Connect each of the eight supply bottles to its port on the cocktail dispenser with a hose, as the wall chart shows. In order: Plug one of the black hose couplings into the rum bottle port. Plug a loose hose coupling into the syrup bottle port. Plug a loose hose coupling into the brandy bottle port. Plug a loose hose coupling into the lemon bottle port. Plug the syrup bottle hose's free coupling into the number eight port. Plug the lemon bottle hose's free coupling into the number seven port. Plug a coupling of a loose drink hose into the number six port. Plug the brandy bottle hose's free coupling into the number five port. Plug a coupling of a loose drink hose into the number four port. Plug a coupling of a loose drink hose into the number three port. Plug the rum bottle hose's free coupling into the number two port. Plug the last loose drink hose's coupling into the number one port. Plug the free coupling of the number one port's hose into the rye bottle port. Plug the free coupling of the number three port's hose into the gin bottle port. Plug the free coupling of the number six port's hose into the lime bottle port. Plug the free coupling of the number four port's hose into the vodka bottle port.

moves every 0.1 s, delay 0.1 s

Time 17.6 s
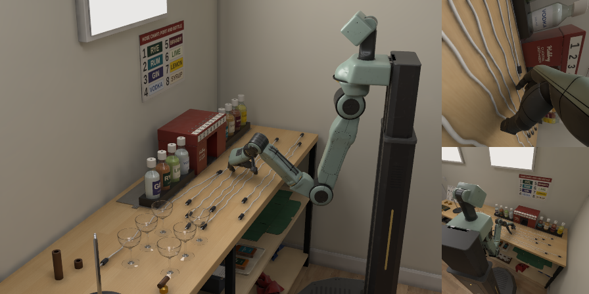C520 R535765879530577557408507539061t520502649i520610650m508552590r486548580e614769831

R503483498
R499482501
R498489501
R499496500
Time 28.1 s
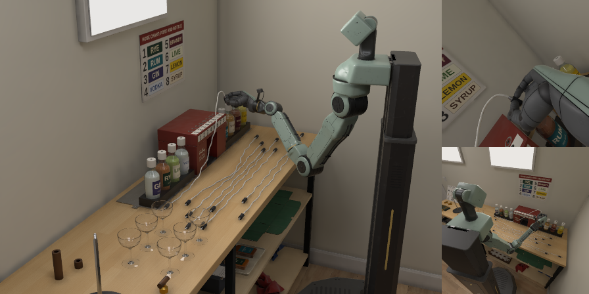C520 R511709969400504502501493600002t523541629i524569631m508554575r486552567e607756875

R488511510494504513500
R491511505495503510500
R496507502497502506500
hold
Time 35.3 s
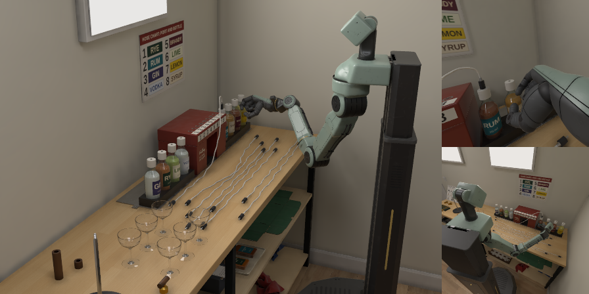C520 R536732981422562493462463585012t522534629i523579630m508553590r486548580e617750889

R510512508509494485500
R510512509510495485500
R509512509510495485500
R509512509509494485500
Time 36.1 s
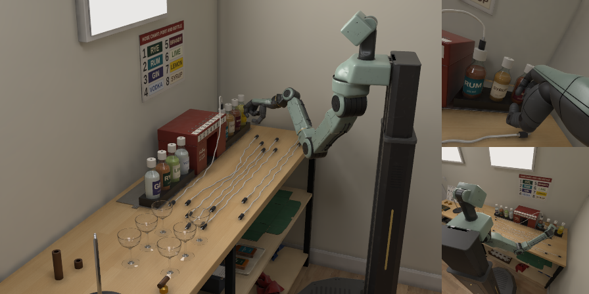C520 R545743988456589504434464566012t522534629i523579630m508553590r486548580e616744896

R509511510509494485500
R509511511509495485500
R508511511510495485500
R507511510510495485500
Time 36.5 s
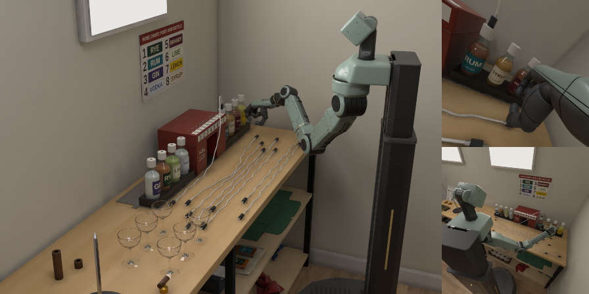C520 R550749994476596514421472555012t522534629i523579630m508553590r486548580e614741899

R506511510510495485500
R505513510509495485500
R504514509509495485500
R503515508509495485500
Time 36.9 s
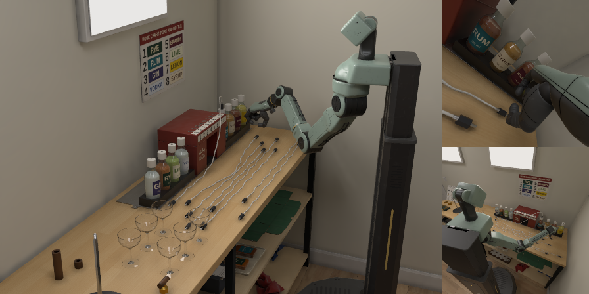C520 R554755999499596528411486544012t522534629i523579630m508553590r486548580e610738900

R501515506509495485500
R500514503508496487500
R500511501506497490500
R500506500504498494500
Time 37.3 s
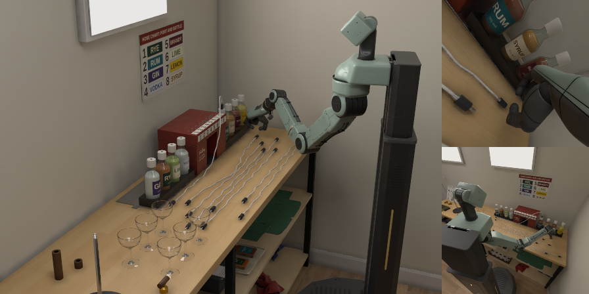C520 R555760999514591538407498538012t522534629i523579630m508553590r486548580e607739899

R500502500
hold
hold
R499510499
R499520499
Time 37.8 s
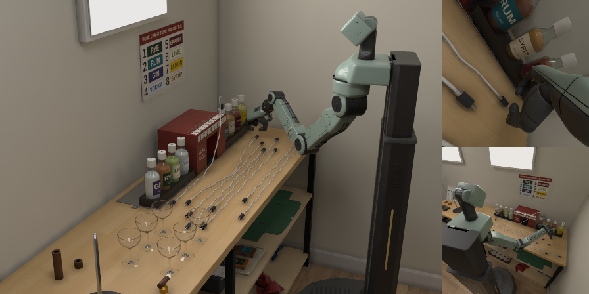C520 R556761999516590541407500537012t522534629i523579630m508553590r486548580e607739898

R500522500499501500500
R500517501
R501514500
R501510499
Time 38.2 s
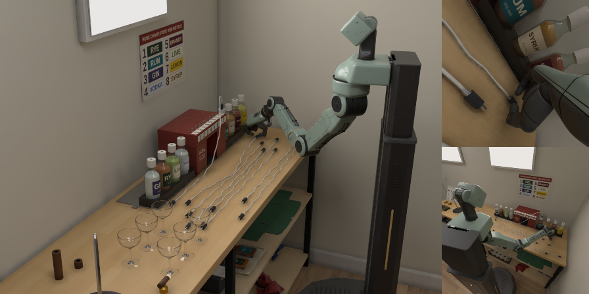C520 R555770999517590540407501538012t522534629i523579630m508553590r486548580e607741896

R500505499
hold
hold
Rt500502500i500499501
R500502500500500500500t500505500i500496501
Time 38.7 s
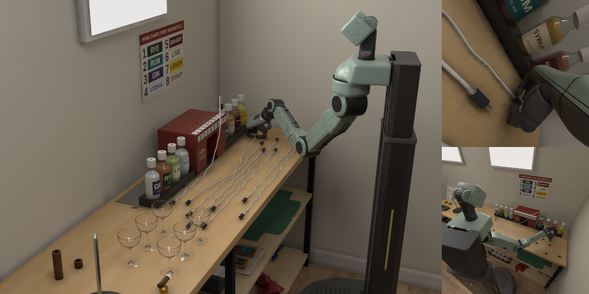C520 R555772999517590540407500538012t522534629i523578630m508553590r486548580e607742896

hold
Ri500495500
Ri500495500
Rt500501500i500495500
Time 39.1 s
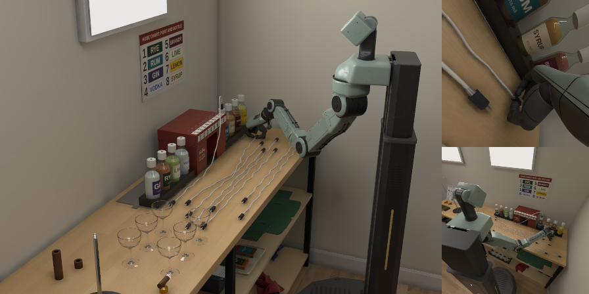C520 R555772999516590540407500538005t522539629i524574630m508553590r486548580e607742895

Rt500501500i500498501
Rt500499499i500499499
Rt501504497i501495497m500500497r500501497
Rt502508495i502491495m500499496r500500496
Rt502509495i502491496
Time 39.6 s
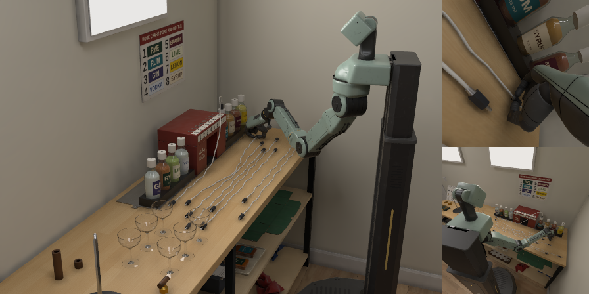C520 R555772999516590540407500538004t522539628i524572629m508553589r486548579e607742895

Rt501510496i501490496m500500496r500500497
Rm500500496r500500497
Ri502490497m500500496r500500497
Rm500500496r500501497
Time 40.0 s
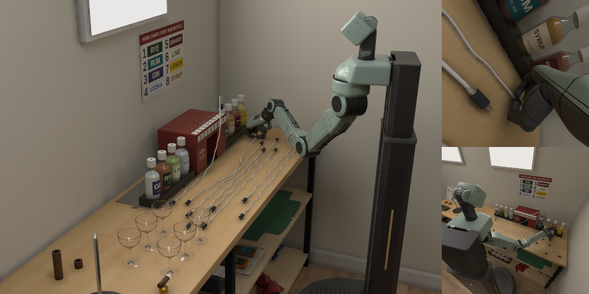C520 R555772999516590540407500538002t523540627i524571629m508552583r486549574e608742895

R501500500499500501500m500500496r500501497
R501494499497501504500
R501485499495503508500i501491495m500501497r500501497
R500476499493504512500t501506498i500494497r500501497
